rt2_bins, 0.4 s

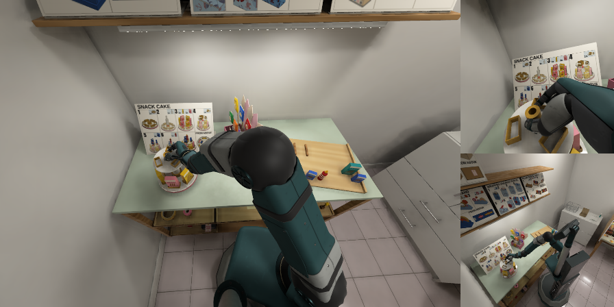R 312 607 200, -24 78 -57, 96 29 -1, 15, tips 15 25 124, 15 66 125, 7 45 63. Base. Head 19 54. Camera 10 197 774, 56 19 -80, 33 -95 0

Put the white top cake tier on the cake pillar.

0 128 128 115 128 128 128 255 128 128 128 128 128 128 128 128 128 128 128 128 128 128
